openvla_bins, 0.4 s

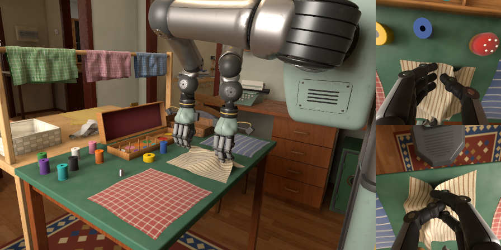R 133 112 885, -4 96 27, -59 20 -79, 0, tips 0 4 139, 23 -7 140, 0 16 149, -23 -6 140. L -8 72 985, -4 96 27, 58 -20 79, 5, tips 0 12 145, 23 -10 146, 0 -10 147, -23 -10 147. Base. Camera 389, 4 -96 -27

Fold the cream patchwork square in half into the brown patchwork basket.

128 125 127 128 128 128 0 128 128 128 128 128 128 128 128 128 128 128 128 128 125 128 128 128 128 25 128 130 128 128 126 128 128 126 128 128 126 128 128 128 128
